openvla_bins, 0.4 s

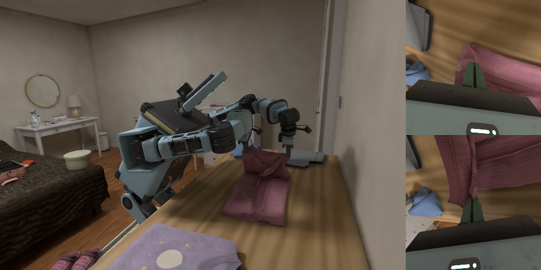R 234 82 1208, 17 85 50, -39 53 -76, 2. L 425 95 1113, 18 85 49, -38 52 -76, 3. Base. Camera 1333, -4 -97 -24

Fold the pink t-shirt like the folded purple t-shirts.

128 128 128 128 128 128 0 128 128 128 128 128 128 1 129 72 128
